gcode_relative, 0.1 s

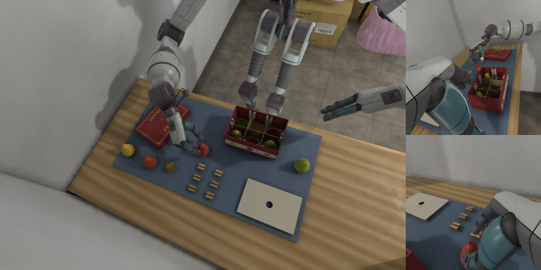R 685 -19 94, -19 54 -82, 92 38 4, 25, tips 21 26 153, 22 90 155, 8 55 93. L 385 401 274, -9 -33 -94, -72 67 -17, 119, tips 21 14 152, 30 -130 154, 6 -130 154. Base. Camera 930 300 965, -30 -34 -89, -55 83 -13

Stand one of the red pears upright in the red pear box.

T1 G91 G1 X-0.8 Y0.5 Z-4.3 A-0.5 B0.2 C0.1 S25.6
